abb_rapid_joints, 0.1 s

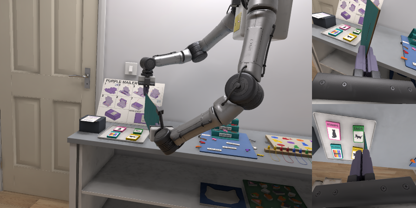R joints 41 38 -61 79 54 -78 108, 528 -279 990, 0 1 -100, -96 -29 0, 1. L joints 3 26 -32 62 142 -63 48, 381 172 920, 33 -94 0, -94 -33 0, 1. Torso joints 698. Base. Camera 232 1318 1250, 14 -97 -19, -99 -16 7
T_ROB_R: MoveAbsJ [40.6,37.5,-61.0,78.9,54.4,-78.0,108.0], vmax, fine, tool0;
T_ROB_R: g_MoveTo 1.2;
T_ROB_L: MoveAbsJ [2.7,26.3,-31.9,62.0,142.1,-63.1,48.0], vmax, fine, tool0;
T_ROB_L: g_MoveTo 1.2;
Set_torso [697.6];
Set_base [0.0,0.0,0.0];

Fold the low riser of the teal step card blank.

T_ROB_R: MoveAbsJ [41.8,37.1,-62.2,77.4,55.3,-77.4,99.7], vmax, fine, tool0;
T_ROB_R: g_MoveTo 0.3;
T_ROB_L: MoveAbsJ [2.7,26.2,-31.9,61.9,142.1,-63.2,48.0], vmax, fine, tool0;
T_ROB_L: g_MoveTo 0.0;
Set_base [0.1,0.0,0.0];
